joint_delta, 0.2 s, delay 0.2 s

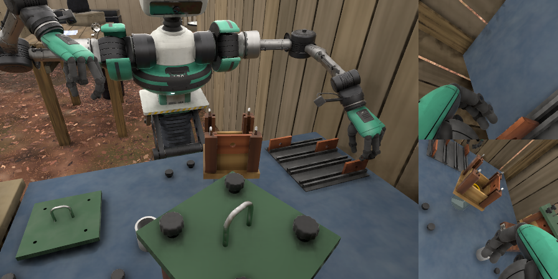R joints 132 89 -89 121 115 -80 -22, 405 -281 294, 13 -7 -99, 54 84 1, 44, tips 15 17 125, 23 76 126, 7 76 125, -10 40 66, -22 39 60. L joints 115 77 -112 94 68 -50 23, 581 462 84, 1 20 -98, -100 0 -1, 25, tips 15 -27 125, 24 -66 126, 7 -66 125, -10 -41 66, -21 -39 59. Torso joints 198. Base. Camera 1057 -170 513, -82 26 -51, 30 95 0

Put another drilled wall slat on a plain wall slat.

R500500500500500500500499t500500500i500500500m500500500r500500500l500500500 L494495498500487502516501t500500500i500499500m500500500r500500499l500500500 B500500500
